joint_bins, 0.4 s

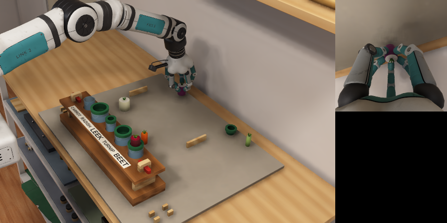R joints -9 71 44 0 51 -7, 844 130 914, 24 4 -97, 93 28 24, 29, tips 0 -23 147, 22 -7 147, 13 18 147, -13 18 147, -21 -7 147. Torso joints 754. Base. Camera 3 -905 1729, 49 65 -58, 82 -58 4

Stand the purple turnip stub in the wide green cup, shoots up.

135 72 218 130 94 120 23 128 128 128 128 128 128 128 128 128 128 128 128 128 128 128 128 128 128 128
